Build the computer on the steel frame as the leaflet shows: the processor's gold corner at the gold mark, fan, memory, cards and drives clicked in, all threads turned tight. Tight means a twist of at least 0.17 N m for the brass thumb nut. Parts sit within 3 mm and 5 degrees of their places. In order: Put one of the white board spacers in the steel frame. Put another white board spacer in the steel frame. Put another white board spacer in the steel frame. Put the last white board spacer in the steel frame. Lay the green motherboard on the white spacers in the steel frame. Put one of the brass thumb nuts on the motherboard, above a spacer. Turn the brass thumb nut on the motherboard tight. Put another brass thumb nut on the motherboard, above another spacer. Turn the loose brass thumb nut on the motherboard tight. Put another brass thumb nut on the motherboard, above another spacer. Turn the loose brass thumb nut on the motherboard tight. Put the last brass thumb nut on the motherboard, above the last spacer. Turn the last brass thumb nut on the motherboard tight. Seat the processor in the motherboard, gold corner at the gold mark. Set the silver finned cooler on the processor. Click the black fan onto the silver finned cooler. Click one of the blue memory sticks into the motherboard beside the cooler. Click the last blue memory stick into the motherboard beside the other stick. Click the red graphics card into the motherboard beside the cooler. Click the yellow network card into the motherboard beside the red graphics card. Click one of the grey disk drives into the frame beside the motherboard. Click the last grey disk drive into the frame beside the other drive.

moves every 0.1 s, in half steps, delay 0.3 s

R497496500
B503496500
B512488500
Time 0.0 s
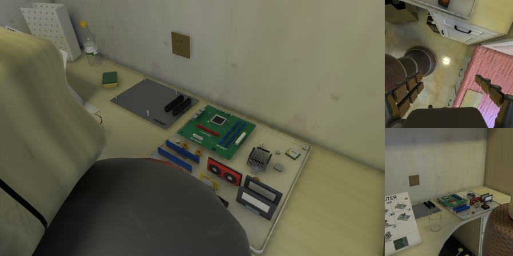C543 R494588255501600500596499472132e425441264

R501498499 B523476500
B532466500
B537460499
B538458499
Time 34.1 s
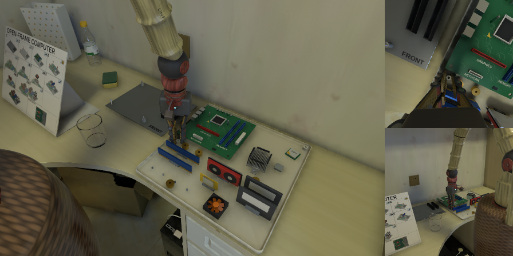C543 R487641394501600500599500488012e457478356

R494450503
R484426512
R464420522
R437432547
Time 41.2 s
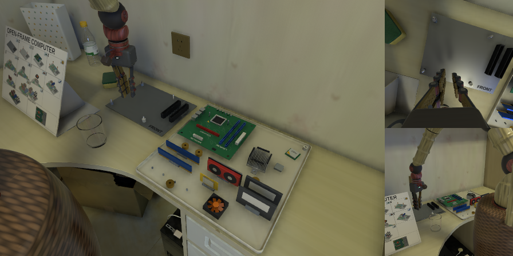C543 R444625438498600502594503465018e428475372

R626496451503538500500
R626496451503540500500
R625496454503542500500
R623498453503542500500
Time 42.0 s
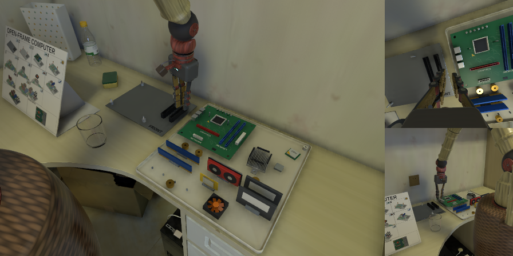C543 R497625419497600508560508421018e457476358

R623496453504542499500
R623496453503540497500
R621496455503540497500
R623496453503540497500
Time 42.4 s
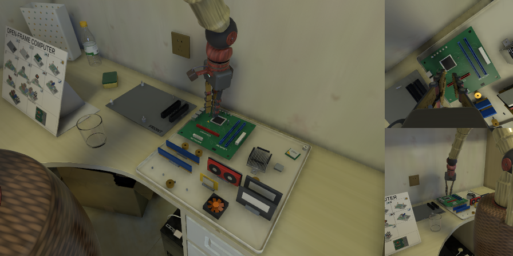C543 R524625409500599512533511406018e471480351

R623496453502538496500
R623496453503534494500
R621496455503532494500
R620496453502530496500
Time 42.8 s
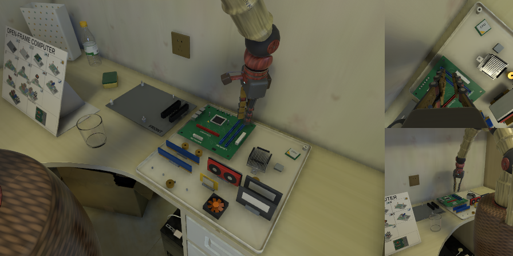C543 R550625400504599513505512401018e482487344

R617496456502528496500
R605504461502524496500
R588514466502518496500
R561530477502514496500
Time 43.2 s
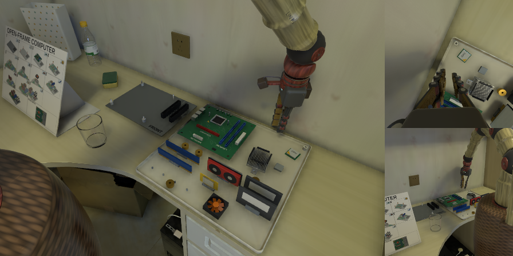C543 R576625390509599513483514402018e493498338

R535542485500510497500
R512542495
R501532499501502499500
R499514501
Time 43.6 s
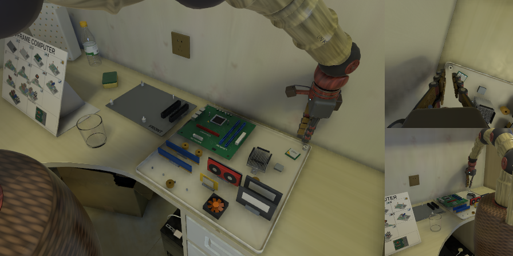C543 R591631384511599512472515405018e500511335

hold
hold
hold
R496496498
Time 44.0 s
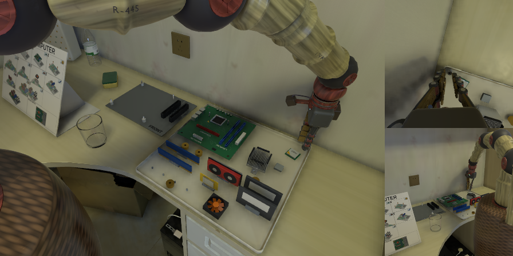C543 R592636384511599513472516405018e501515335

hold
R493494498
R492494500
hold
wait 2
